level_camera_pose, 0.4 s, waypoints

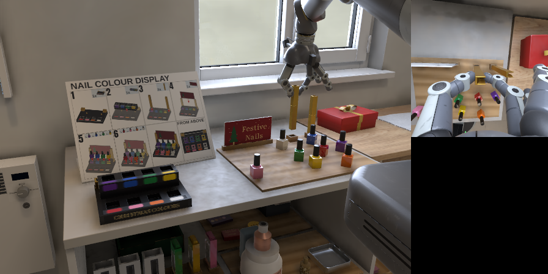R 309 265 1186, -1 96 28, 94 -9 34, 13, tips 0 -20 174, 30 116 164, 0 16 177, -30 115 164. Camera 1260, 0 34 94, 100 1 0
R577566547499596528594491534013t500500500i500500500m500500500r500500500

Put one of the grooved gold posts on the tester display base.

R562557536492596526582491557000t500526488i500488508m500463479r500488508
